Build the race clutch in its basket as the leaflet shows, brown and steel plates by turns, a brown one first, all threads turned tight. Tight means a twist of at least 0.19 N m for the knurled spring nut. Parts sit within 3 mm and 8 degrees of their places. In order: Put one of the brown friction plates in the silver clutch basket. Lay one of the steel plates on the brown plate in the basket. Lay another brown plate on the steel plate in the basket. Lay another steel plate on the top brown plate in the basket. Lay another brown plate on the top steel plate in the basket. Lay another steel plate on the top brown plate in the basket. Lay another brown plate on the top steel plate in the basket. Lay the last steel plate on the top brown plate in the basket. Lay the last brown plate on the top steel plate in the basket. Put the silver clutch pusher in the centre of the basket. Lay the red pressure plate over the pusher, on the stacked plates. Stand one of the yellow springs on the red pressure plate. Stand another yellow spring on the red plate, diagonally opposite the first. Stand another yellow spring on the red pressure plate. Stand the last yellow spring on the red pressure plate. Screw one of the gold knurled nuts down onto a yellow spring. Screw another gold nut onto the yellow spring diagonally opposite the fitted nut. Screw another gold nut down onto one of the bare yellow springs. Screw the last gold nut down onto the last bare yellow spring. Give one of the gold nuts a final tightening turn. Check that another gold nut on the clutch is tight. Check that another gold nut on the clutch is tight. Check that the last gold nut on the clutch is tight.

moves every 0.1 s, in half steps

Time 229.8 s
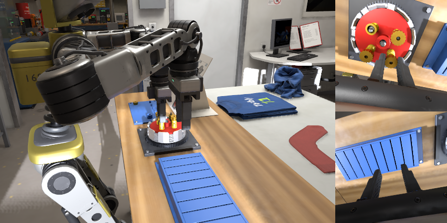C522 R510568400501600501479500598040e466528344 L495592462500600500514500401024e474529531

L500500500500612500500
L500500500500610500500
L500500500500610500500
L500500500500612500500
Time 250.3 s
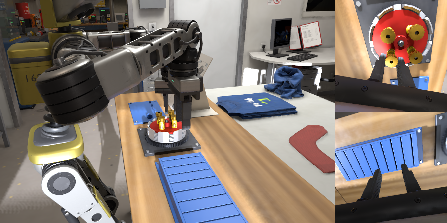C522 R510568400501600500479500598040e466528344 L504592477500600500403500523023e472531541

L500506500500612500500
L500506500500612502500
L500506500500612502500
L500506500500612502500
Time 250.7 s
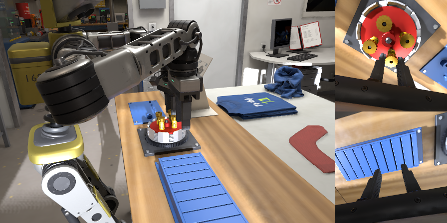C522 R510568400501600500479500598040e466528344 L504592476500600500451500587023e472531541

L500506500500614502500
L500506500500614502500
L500506500500612500500
L500506500500612500500
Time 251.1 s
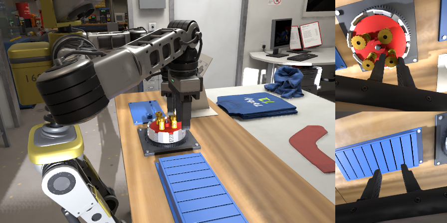C522 R510568400501600501479500598040e466528344 L504592476500600500532500595023e472531541

L500506500500604502500
L500506500500566500500
L500506500500526500500
hold
